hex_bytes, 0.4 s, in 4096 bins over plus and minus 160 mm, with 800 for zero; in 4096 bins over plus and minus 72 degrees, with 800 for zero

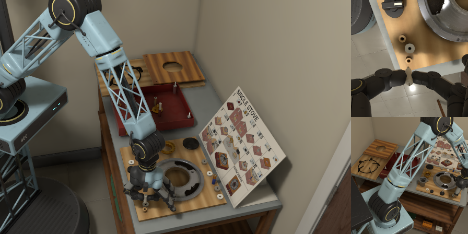R -15 1160 879, 0 100 0, 100 0 -2, 5, tips 0 -16 157, 30 100 174, 0 12 159, -30 100 175. Base. Camera 1247, 5 65 75, 100 -8 0

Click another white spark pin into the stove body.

A1980867D800800800FFF8008008008007D2817800800800800800800800800800
